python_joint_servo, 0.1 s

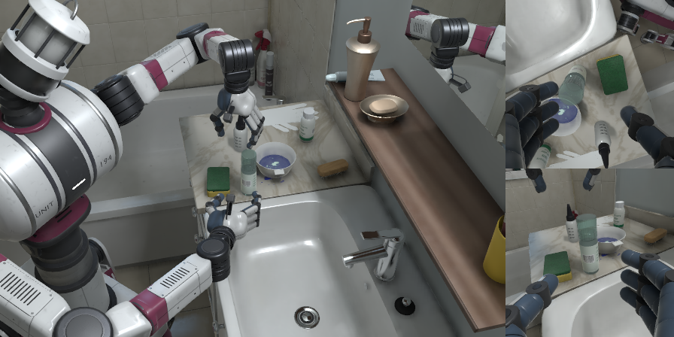R joints 80 3 82 85 -26 -26 5, 385 291 123, -35 91 -23, 93 36 0, 68, tips 0 -44 145, 23 42 147, 0 42 147, -23 41 146. L joints 130 99 82 136 106 111 -125, 301 419 213, 0 -1 -100, -97 -26 0, 67, tips 0 43 145, 23 -42 146, 0 -42 147, -23 -42 146. Torso joints 199. Camera 893 -461 1084, -38 62 -68, 85 53 1
right.servo_j([1.398, 0.047, 1.428, 1.480, -0.445, -0.452, 0.084])
right.gripper.move(0.068)
right.move_thumb(0.000, -0.044, 0.145)
right.move_index(0.023, 0.042, 0.147)
right.move_middle(0.000, 0.042, 0.147)
right.move_ring(-0.023, 0.041, 0.146)
left.servo_j([2.271, 1.736, 1.438, 2.375, 1.847, 1.944, -2.181])
left.gripper.move(0.067)
left.move_thumb(0.000, 0.043, 0.145)
left.move_index(0.023, -0.042, 0.146)
left.move_middle(0.000, -0.042, 0.147)
left.move_ring(-0.023, -0.042, 0.146)
torso.move(0.199)

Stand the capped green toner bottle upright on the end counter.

finish()
